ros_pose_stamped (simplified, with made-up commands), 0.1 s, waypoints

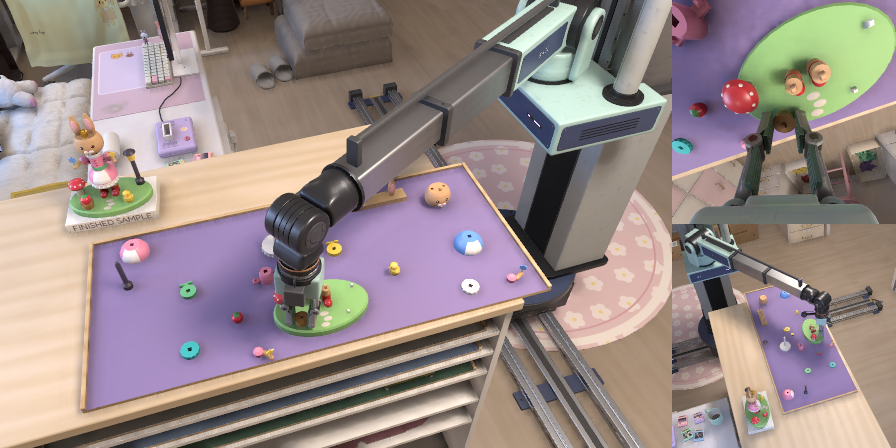R 807 488 888, 5 -2 -100, -90 43 -6, 25. Base. Camera 879 1042 1669, -17 -68 -71, -96 29 -4
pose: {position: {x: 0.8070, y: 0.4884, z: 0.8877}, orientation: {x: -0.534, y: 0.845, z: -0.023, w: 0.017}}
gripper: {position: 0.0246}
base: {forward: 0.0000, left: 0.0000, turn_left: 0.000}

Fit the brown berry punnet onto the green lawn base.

pose: {position: {x: 0.8071, y: 0.4882, z: 0.8831}, orientation: {x: -0.534, y: 0.845, z: -0.023, w: 0.016}}
gripper: {position: 0.0000}
base: {forward: 0.0001, left: -0.0002, turn_left: 0.000}
